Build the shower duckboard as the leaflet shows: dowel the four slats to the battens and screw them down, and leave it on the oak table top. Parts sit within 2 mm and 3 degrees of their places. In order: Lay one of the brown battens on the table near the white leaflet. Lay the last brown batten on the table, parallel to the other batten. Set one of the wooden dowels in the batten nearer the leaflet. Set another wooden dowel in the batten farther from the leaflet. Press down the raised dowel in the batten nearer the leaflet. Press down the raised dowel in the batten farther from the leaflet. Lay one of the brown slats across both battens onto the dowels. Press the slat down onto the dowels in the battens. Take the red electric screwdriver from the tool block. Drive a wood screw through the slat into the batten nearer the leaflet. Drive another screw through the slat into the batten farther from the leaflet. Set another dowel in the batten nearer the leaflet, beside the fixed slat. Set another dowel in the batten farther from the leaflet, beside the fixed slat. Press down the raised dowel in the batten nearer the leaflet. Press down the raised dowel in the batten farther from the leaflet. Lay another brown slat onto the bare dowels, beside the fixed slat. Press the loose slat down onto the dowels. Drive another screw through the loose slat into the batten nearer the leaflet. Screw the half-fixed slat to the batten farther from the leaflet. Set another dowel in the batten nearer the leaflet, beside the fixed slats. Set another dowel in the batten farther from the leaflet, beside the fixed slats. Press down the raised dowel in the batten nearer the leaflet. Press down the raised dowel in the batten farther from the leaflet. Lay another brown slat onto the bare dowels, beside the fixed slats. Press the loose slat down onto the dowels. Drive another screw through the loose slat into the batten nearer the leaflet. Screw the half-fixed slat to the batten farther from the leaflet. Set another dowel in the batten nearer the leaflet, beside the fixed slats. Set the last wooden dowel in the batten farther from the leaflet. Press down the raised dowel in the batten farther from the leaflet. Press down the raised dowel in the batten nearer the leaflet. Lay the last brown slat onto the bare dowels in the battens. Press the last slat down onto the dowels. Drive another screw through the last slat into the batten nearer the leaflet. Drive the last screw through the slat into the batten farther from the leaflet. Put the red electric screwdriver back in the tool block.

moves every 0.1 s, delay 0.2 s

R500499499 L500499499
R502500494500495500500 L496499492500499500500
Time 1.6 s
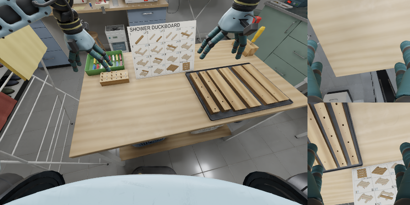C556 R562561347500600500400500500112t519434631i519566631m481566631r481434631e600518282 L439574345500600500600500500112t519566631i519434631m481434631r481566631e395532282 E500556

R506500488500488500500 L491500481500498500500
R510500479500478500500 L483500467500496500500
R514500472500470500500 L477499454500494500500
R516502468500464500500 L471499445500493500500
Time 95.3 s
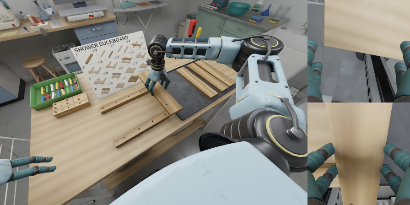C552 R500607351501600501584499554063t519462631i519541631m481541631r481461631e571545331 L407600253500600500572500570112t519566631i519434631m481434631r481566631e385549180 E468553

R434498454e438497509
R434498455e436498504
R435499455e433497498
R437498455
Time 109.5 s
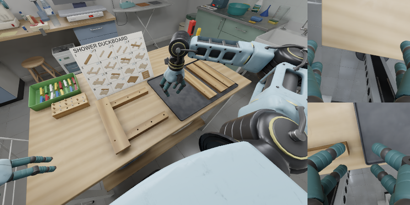C552 R523601345500600500593500537036t519474631i519526631m481526631r481474631e595548318 L407600253500600500572500570112t519566631i519434631m481434631r481566631e385549180 E468553

R502500499 B499475500
B499472500
B499468500
B499464500
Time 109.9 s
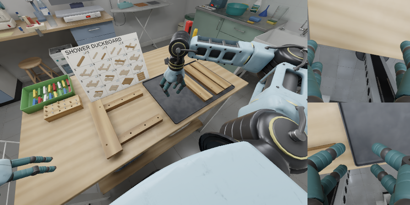C552 R523601345500600500593500537036t519474631i519526631m481526631r481474631e593548318 L407600253500600500572500570112t519566631i519434631m481434631r481566631e384549179 E468553

B498460500
B498457500
B498455500
B498452499
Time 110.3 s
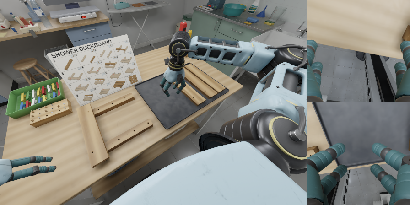C552 R523601345500600500593500537036t519474631i519526631m481526631r481474631e595548318 L407600253500600500572500570112t519566631i519434631m481434631r481566631e385549180 E468553

B498448499
B498445500
B498443500
B498441500
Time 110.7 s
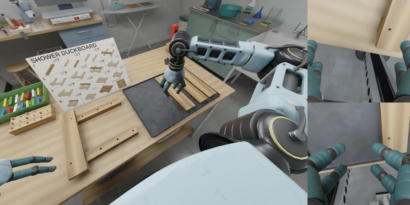C552 R523601345500600500593500537036t519474631i519526631m481526631r481474631e595548318 L407600253500600500572500570112t519566631i519434631m481434631r481566631e385549180 E468553

B498439500
B497437500
B497435499
B497434499
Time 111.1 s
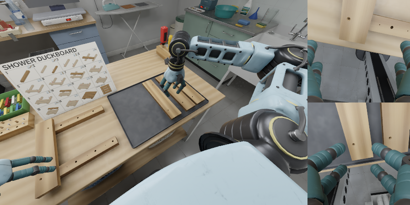C552 R523601345500600500593500537036t519474631i519526631m481526631r481474631e595548318 L407600253500600500572500570112t519566631i519434631m481434631r481566631e385549180 E468553

B498432500
B498431500
B497430500
B497430500
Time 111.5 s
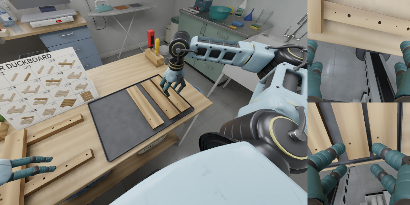C552 R522601345500600500593500537036t519474631i519526631m481526631r481474631e594548318 L407600253500600500572500570112t519566631i519434631m481434631r481566631e385549180 E468553

B497429500
B497428500
B497428500
B497429499
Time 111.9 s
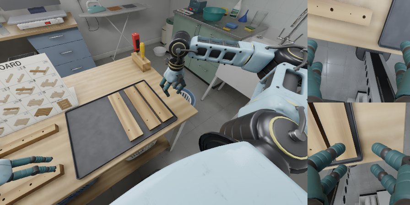C552 R523601345500600500593500537036t519474631i519526631m481526631r481474631e594548318 L407600253500600500572500570112t519566631i519434631m481434631r481566631e385549180 E468553

B497429499
B498430500
B498431500
B497432500
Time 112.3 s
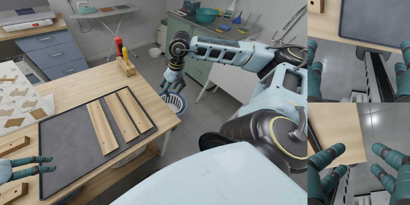C552 R522601345500600500593500537036t519474631i519526631m481526631r481474631e591548316 L407600253500600500572500570112t519566631i519434631m481434631r481566631e381549178 E468553

B497433500
B497434500
B498436499
B498438499
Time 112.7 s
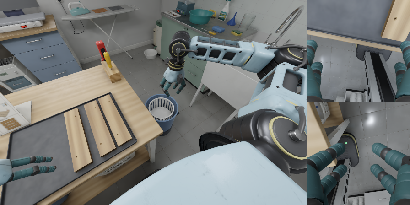C552 R522601345500600500593500537036t519474631i519526631m481526631r481474631e594548318 L407600253500600500572500570112t519566631i519434631m481434631r481566631e384549180 E468553

B498440500
B497442500
B498445500
B498447500
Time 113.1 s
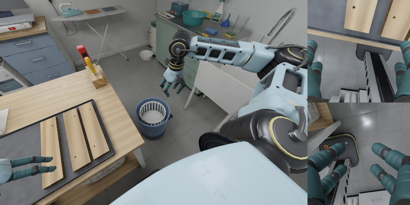C552 R522601345500600500593500537036t519474631i519526631m481526631r481474631e594548318 L407600253500600500572500570112t519566631i519434631m481434631r481566631e384549179 E468553

B498450500
B498453500
B498456500
B498460500
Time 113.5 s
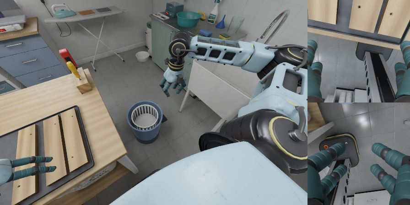C552 R522601345500600500593500537036t519474631i519526631m481526631r481474631e594548318 L407600253500600500572500570112t519566631i519434631m481434631r481566631e384549180 E468553

B499463500
B499466499
B499470500
B499474500
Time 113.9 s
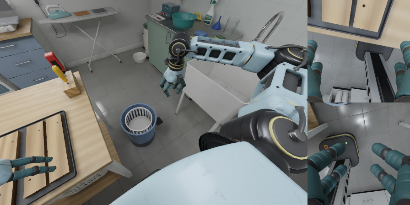C552 R522601345500600500593500537036t519474631i519526631m481526631r481474631e592548317 L407600253500600500572500570112t519566631i519434631m481434631r481566631e383549179 E468553

B499477500
B499481500
B499485500
B500489500
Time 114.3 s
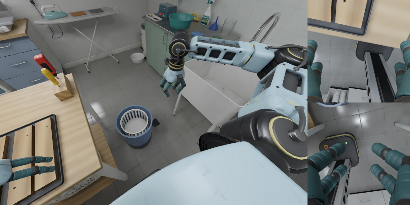C552 R522601345500600500593500537036t519474631i519526631m481526631r481474631e594548318 L407600253500600500572500570112t519566631i519434631m481434631r481566631e384549180 E468553

B500493500
B500496500
B503493496
B510484490
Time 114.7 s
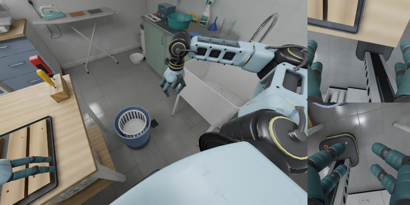C552 R522601345500600500593500537036t519474631i519526631m481526631r481474631e594548318 L407600253500600500572500570112t519566631i519434631m481434631r481566631e384549179 E468553

B517471482
B523460475
B527453471
B528451470
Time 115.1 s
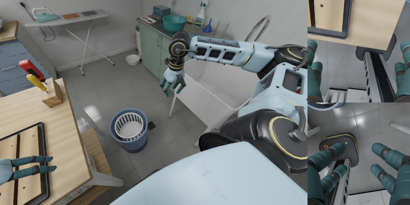C552 R523600346500600500593500537036t519474631i519526631m481526631r481474631e596548320 L407601254500600501572499570112t519566631i519434631m481434631r481566631e386549182 E468553

B525454472
B521462477
B515473483
B508486491
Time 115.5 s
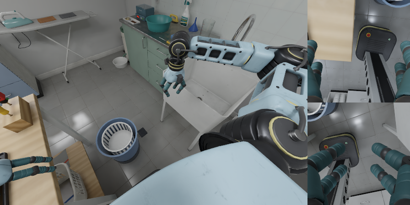C553 R522601344500600499593501537036t519474631i519526631m481526631r481474631e594548316 L407600252500600500572501570112t519566631i519434631m481434631r481566631e384549178 E468553

B507497494
B516503489
B528504482
B533503479
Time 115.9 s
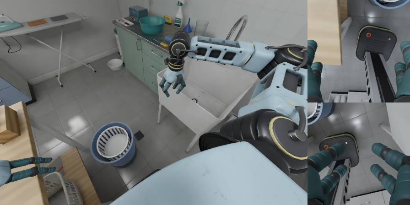C552 R522600345499600500593500537036t519474631i519526631m481526631r481474631e593548318 L406600253499600500572500570112t519566631i519434631m481434631r481566631e384549178 E468553

B528503481
B516502489
hold
hold
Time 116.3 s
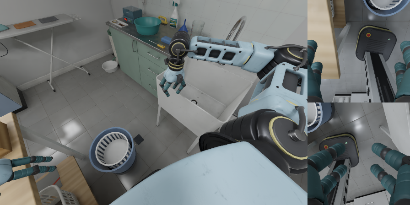C553 R523601344500600499593500537036t519474631i519526631m481526631r481474631e596548315 L407601252500600499572500570112t519566631i519434631m481434631r481566631e386549177 E468553

B500500499
B503500498
B505500497
B505501497
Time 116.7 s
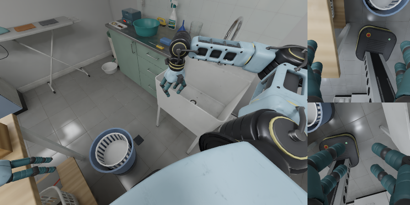C552 R522600346500600500593500537036t519474631i519526631m481526631r481474631e593548320 L406600254500600501572500570112t519566631i519434631m481434631r481566631e384549182 E468553

B506501496
B506501496
B507500495
B507501495
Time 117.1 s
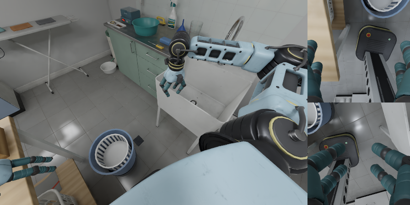C552 R523601345500600500593500537036t519474631i519526631m481526631r481474631e594548318 L407600253500600500572500570112t519566631i519434631m481434631r481566631e385549180 E468553

B508501494
B509501494
B510501494
B510501493
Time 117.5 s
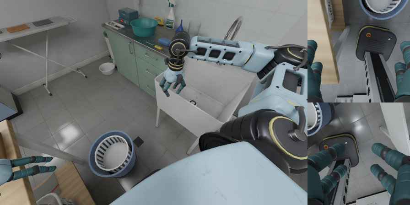C552 R522601345500600500593500537036t519474631i519526631m481526631r481474631e594548318 L407600253500600500572500570112t519566631i519434631m481434631r481566631e385549179 E468553

B510501493
B510501493
B511501493
B511501493
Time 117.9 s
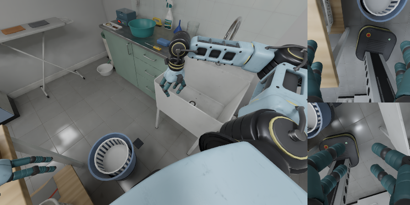C552 R522601345500600500593500537036t519474631i519526631m481526631r481474631e594548318 L407600253500600500572500570112t519566631i519434631m481434631r481566631e384549180 E468553

B511501493
B511501492
B511501492
B510502493
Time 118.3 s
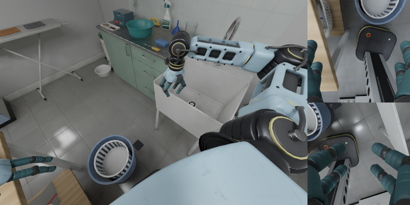C552 R522601345500600500593500537036t519474631i519526631m481526631r481474631e594548318 L407600253500600500572500570112t519566631i519434631m481434631r481566631e385549180 E468553

B510502494
B509501494
B509501494
B509501494
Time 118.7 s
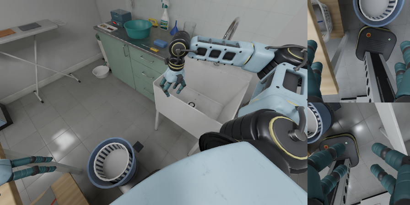C552 R523601345500600500593500537036t519474631i519526631m481526631r481474631e594548318 L407600253500600500572500570112t519566631i519434631m481434631r481566631e385549179 E468553

B508501494
B507500495
B507500495
B506501496
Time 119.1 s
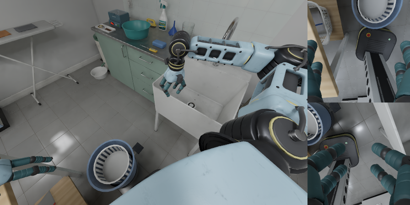C552 R523601345500600500593500537036t519474631i519526631m481526631r481474631e594548318 L407600253500600500572500570112t519566631i519434631m481434631r481566631e385549180 E468553

B505501497
B504500497
B503500498
B502501498
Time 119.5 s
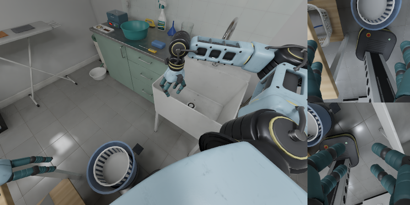C552 R523601345500600500593500537036t519474631i519526631m481526631r481474631e594548318 L407600253500600500572500570112t519566631i519434631m481434631r481566631e385549179 E468553

hold
hold
hold
hold
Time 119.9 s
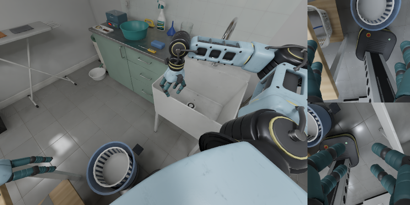C552 R523601345500600500593500537036t519474631i519526631m481526631r481474631e594548318 L407600253500600500572500570112t519566631i519434631m481434631r481566631e385549180 E468553

hold
hold
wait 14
E507500
E526500
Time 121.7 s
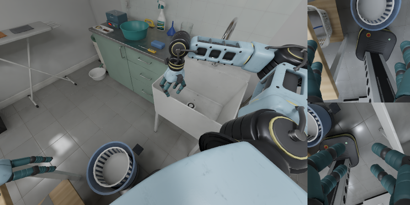C552 R522601345500600500593500537036t519474631i519526631m481526631r481474631e594548318 L407600253500600500572500570112t519566631i519434631m481434631r481566631e385549180 E468553

E554499
E585499
E613499
E636499
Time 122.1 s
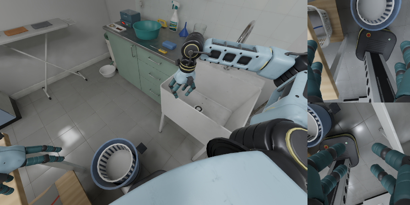C552 R543601339500600500598500519036t519474631i519526631m481526631r481474631e609548299 L412600270500600500583500555112t519566631i519434631m481434631r481566631e377549202 E478552

E652498
E661498
E662498
E654498
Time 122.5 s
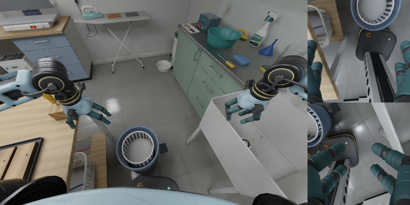C552 R598601294500600500591500458036t519474631i519526631m481526631r481474631e628548224 L452600315500600500600500496112t519566631i519434631m481434631r481566631e383549280 E514552

E638499
E614499
E585499
E552499
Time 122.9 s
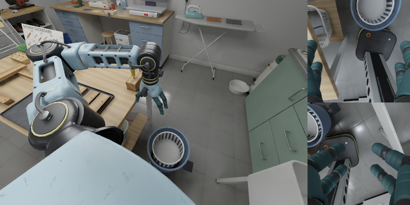C551 R617601232500600500554500416036t519474631i519526631m481526631r481474631e604548157 L504601328500600500582500443112t519566631i519434631m481434631r481566631e428549336 E546552

hold
hold
hold
hold
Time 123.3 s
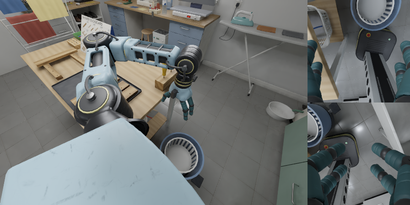C551 R614601205500600500533500406036t519474631i519526631m481526631r481474631e584548134 L527601324500600500567500426112t519566631i519434631m481434631r481566631e455549350 E560552

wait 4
B499501498
B498502495
B498503493
B498504492
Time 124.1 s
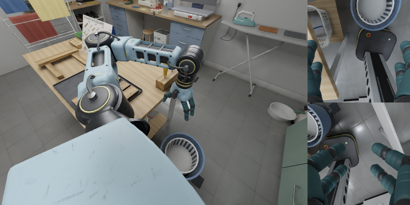C551 R614601205500600500533500406036t519474631i519526631m481526631r481474631e583548134 L527601324500600500567500425112t519566631i519434631m481434631r481566631e455549350 E560552

B497505491
B496505489
B496505488
B496506486
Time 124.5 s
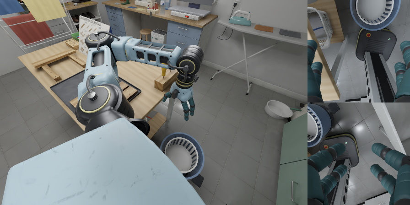C551 R614601205500600500533500406036t519474631i519526631m481526631r481474631e584548134 L527601324500600500567500425112t519566631i519434631m481434631r481566631e455549350 E560552

B495507485
B495508484
B495508484
B494508483
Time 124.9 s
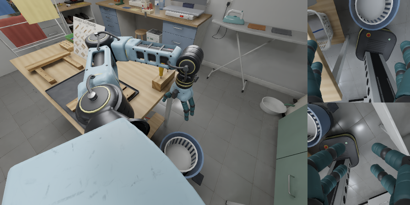C551 R614601205500600500533500406036t519474631i519526631m481526631r481474631e584548134 L527601324500600500567500425112t519566631i519434631m481434631r481566631e455549350 E560552

B494508483
B494508482
B495508483
B495508483
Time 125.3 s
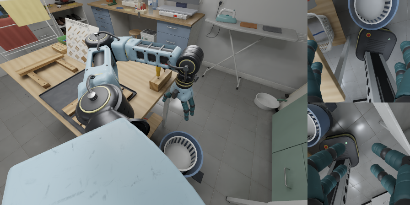C551 R614601205500600500533500406036t519474631i519526631m481526631r481474631e585548135 L527601324500600500567500425112t519566631i519434631m481434631r481566631e455549349 E560552

B495508484
B495507484
B495506485
B495506486
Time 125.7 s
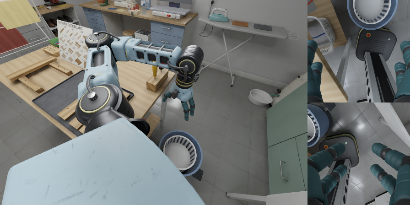C551 R614601205500600500533500406036t519474631i519526631m481526631r481474631e584548134 L527601324500600500567500425112t519566631i519434631m481434631r481566631e455549350 E560552

B496506488
B497505490
B497504491
B497503493
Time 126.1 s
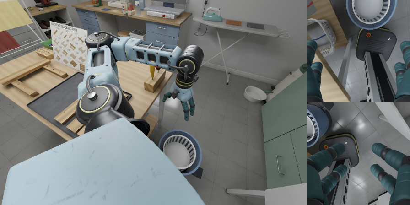C551 R614601205500600500533500406036t519474631i519526631m481526631r481474631e584548134 L527601324500600500567500425112t519566631i519434631m481434631r481566631e455549350 E560552

B498503494
hold
B500501498
hold
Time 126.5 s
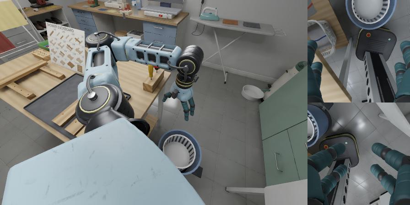C551 R614601205500600500533500406036t519474631i519526631m481526631r481474631e584548134 L527601324500600500567500425112t519566631i519434631m481434631r481566631e455549350 E560552

hold
hold
hold
hold
hold
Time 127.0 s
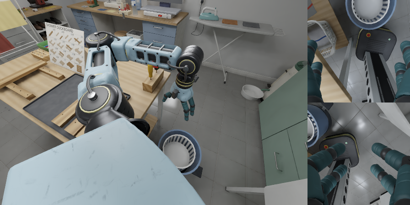C551 R614601205500600500533500406036t519474631i519526631m481526631r481474631e584548134 L527601324500600500567500425112t519566631i519434631m481434631r481566631e455549350 E560552

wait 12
L496489510500502500500
L493476522500504500500
L490462536500505500500
L488454545500507500500t500494500i500506500m500506500r500494500
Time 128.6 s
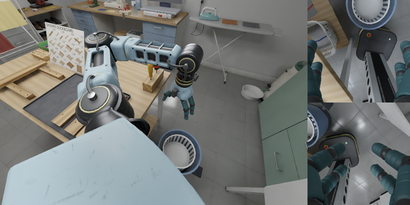C551 R614601205500600500533500406036t519474631i519526631m481526631r481474631e584548134 L527599326500600500566500424112t519566631i519434631m481434631r481566631e454549350 E560552

L486449551500508500500t500488500i500512500m500512500r500488500
L485449555500508500500t500488500i500512500m500512500r500488500
L484459561501508501500t500489500i500511500m500511500r500489500
L483472566501509501500t500489500i500511500m500511500r500489500
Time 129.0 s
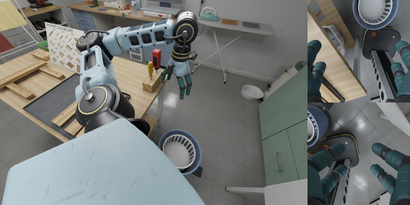C551 R614601205500600500533500406036t519474631i519526631m481526631r481474631e584548134 L522581345501600499558499419095t519555631i519444631m481444631r481556631e449549348 E560552

L481485571501509501500t500489500i500511500m500511500r500489500
L480493574501509501500t500489500i500511500m500511500r500489500
L479498575502508501500t500489500i500511500m500511500r500489500
L480500575502508500500t500496500i500510500m500510500r500490500
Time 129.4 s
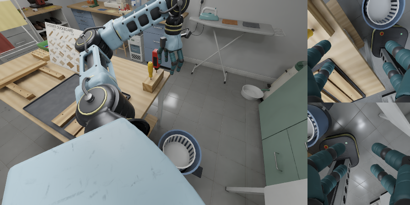C551 R614601205500600500533500406036t519474631i519526631m481526631r481474631e584548134 L517573366501600499550499413072t519543631i519455631m481455631r481545631e449548347 E560552

L480500574502508500500t500496500i500504500m500504500r500496500
L481499572502508500500t500499500e526489507
L483499565502507501500t500491498i500510498m500510498r500490498
L485499556503506501500t500499500i500501500m500501500r500499500
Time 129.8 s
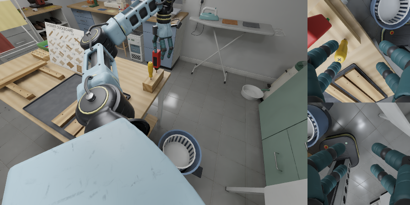C551 R614601205500600500533500406036t519474631i519526631m481526631r481474631e584548134 L509573395501600498540497408055t519535631i519464631m481464631r481536631e455546350 E560552

L488499541503505501500t500501500i500501500m500501500r500499500
L491499528i500497500m500497500r500503500
L495499515
L497499506502501500500i500499500m500499500r500501500
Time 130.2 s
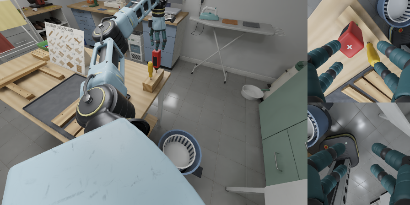C551 R614601205500600500533500406036t519474631i519526631m481526631r481474631e584548134 L505573412500600498534498406051t519534631i519467631m481467631r481533631e465542351 E560552

L499499501
hold
hold
hold
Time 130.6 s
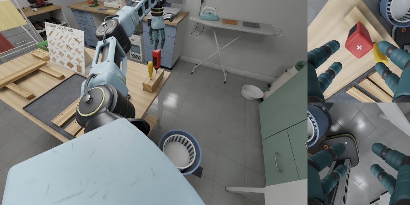C551 R614601205500600500533500406036t519474631i519526631m481526631r481474631e584548134 L504573414500600500533499406052t519534631i519466631m481466631r481534631e466542351 E560552

hold
L501512498501501501500
L501526498501502501500
L501539498
L500545498
